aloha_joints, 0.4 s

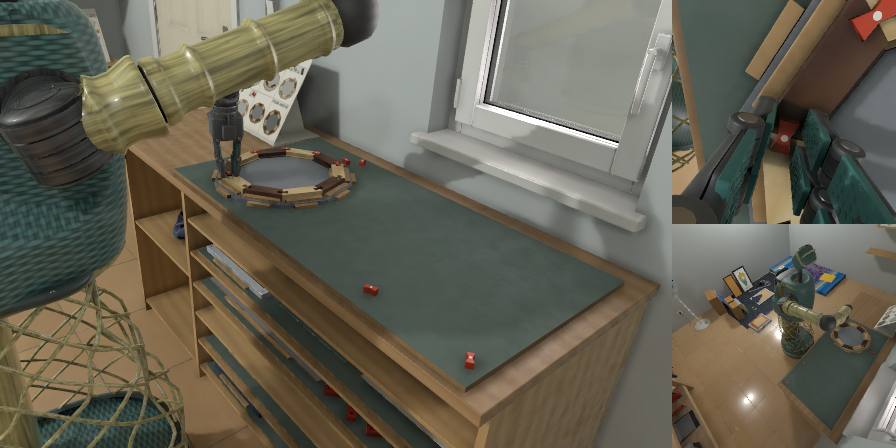R joints 110 6 67 116 -80 -63 25, 501 186 60, 0 0 -100, 98 -21 0, 22. Torso joints 612. Base. Camera -25 -1106 625, 50 73 -46, 84 -54 5
[1.915, 0.105, 1.167, 2.019, -1.396, -1.106, 0.442, 0.20, 0.612, 0.000, 0.000, 0.000]

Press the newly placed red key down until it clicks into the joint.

[1.923, 0.107, 1.172, 2.020, -1.384, -1.110, 0.436, 0.00, 0.612, 0.000, 0.000, 0.000]
